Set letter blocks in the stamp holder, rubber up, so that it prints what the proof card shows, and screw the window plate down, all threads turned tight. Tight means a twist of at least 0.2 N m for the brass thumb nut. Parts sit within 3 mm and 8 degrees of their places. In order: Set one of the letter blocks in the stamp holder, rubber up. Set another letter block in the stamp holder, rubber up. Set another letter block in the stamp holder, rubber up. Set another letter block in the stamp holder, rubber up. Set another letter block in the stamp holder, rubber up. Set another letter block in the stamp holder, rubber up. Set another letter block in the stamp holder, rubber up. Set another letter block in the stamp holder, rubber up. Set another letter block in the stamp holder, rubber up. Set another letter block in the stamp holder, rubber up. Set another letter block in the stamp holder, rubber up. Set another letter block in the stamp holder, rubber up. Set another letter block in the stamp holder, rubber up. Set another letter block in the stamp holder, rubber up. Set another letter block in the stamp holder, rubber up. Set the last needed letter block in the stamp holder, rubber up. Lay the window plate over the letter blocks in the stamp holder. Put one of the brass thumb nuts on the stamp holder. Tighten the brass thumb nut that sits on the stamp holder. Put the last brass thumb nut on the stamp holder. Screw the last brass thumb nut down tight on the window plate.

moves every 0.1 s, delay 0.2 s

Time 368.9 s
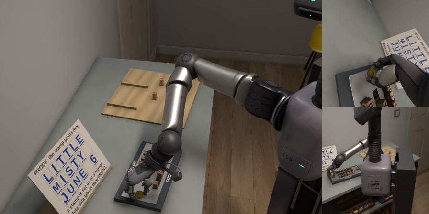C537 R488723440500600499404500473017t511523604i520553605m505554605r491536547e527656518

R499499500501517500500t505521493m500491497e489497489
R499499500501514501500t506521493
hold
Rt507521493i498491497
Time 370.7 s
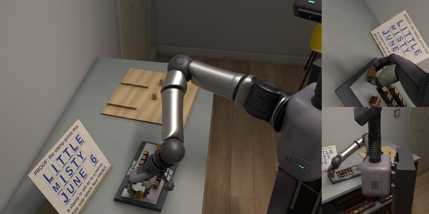C537 R487722440500600500400500509018t511523604i520553605m504554605r491536547e520654510

hold
hold
hold
R500499501500505500500e498503498
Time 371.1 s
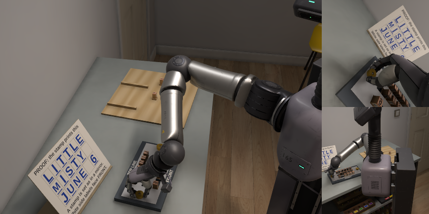C537 R487722440500600499402500517018t511523604i520552605m504554605r491536547e519653508

R500499501500508500500
R500499501501508500500
hold
hold
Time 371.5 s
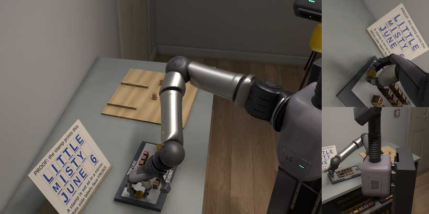C537 R487722440500600499402500521018t511523604i520553605m504554605r491536547e519653507

hold
R500499501500505501500t509521493
R500499501500508501500
R500499501500508500500
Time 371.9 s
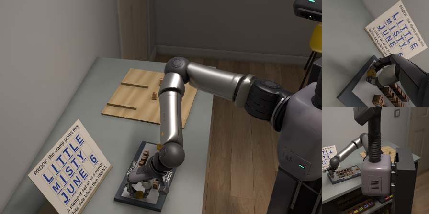C537 R487722440500600500403500525018t511523604i520553605m504554605r491536547e518653506

hold
hold
hold
R500499502500505500500
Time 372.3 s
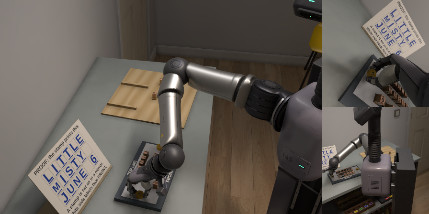C537 R487722440500600500405500531018t511523604i520552605m504554605r491536547e517653505

R500499502500508500500
R500499502500508500500
hold
hold
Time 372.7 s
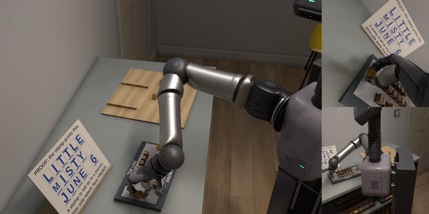C537 R487722440500600499406500535018t511523604i520553605m504554605r491536547e517653504

Rt510521492
hold
Rt508516495i499493498m500494498
Rt503506499i499498499m500498499
Rt500499500i500501500m500501500
Rt500498500i499502500m500502500
Rt500498500i500503500m500504500
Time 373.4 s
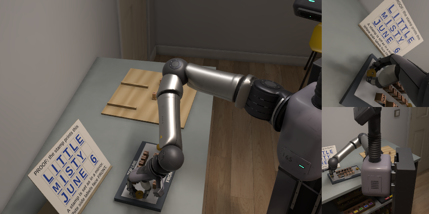C537 R487722441500600499408500538019t511522604i521553605m505554605r491536547e517653503

Rt500497500i500504500m500505500
Rt501497500i500506500m500505500r500499504
Rt502498500
Rt501500500r500499504
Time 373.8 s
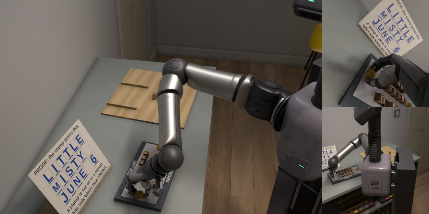C537 R487722441500600499408500539026t511518605i520556605m505558605r491536547e517653503

Rt501501500m501500500r501499504
Rr501499504
Rr500499504
hold
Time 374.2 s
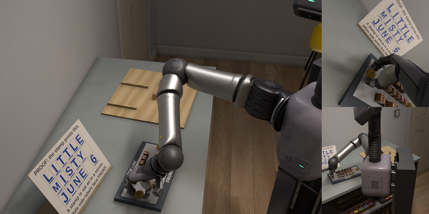C537 R487722441500600499408500539031t512517605i520561605m505561605r492534553e517653503

Rr500500501
hold
hold
R501488499t500493500i500507500m500507500
R502475499
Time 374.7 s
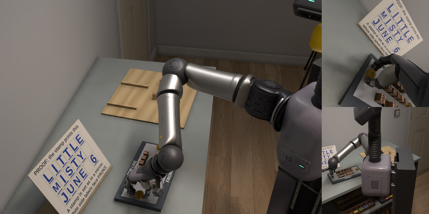C537 R487722441500600499408500539030t512518605i520561605m506560605r492534555e517653503

R509458498t500495500
R518450497
R529455495
R535466494
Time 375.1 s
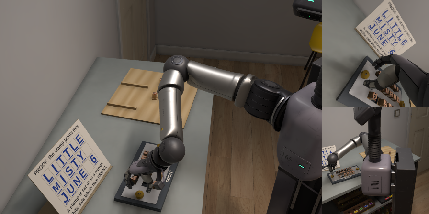C537 R490710441500600499408500539043t512511605i520568605m506567605r492534555e518650506

R532478495
R524487496
R514493498
hold
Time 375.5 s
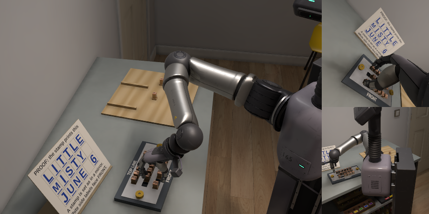C537 R500701439500600499408500539043t512511605i520568605m506567605r492534555e518648505

hold
hold
hold
hold
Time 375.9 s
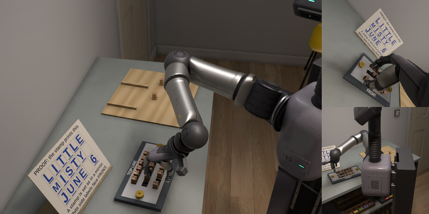C537 R502700439500600499408500539043t512511605i520568605m506567605r492534555e518647505

hold
hold
hold
hold
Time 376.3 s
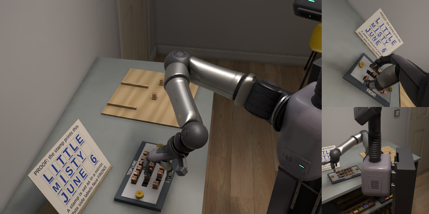C537 R502700439500600499408500539043t512511605i520568605m506567605r492534555e518647505

hold
hold
hold
hold
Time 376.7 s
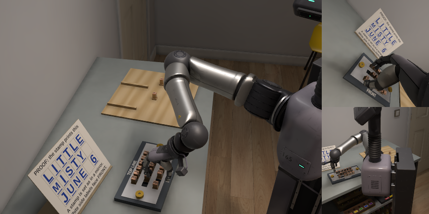C537 R502700439500600499408500539043t512511605i520568605m506567605r492534555e518647505

done
